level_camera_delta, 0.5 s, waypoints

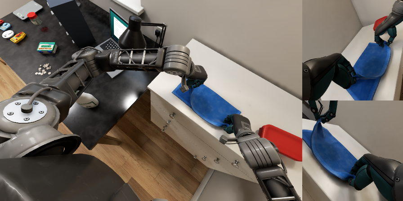R 340 577 101, 2 100 6, 44 -6 90, 7, tips 16 39 122, 21 60 125, 4 60 124, -13 57 122. L 183 506 267, 1 100 1, -96 1 -29, 1, tips 15 -42 122, 21 -59 124, 4 -58 124, -13 -55 122. Base. Head 47 69. Camera 806, 0 93 36, 100 0 0

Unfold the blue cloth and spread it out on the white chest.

R500500500500500500493t500506498i500494498m500498499r500500500 L461543491500494501499t501494498i500506498m500501500r500499500 B500500500 E500500
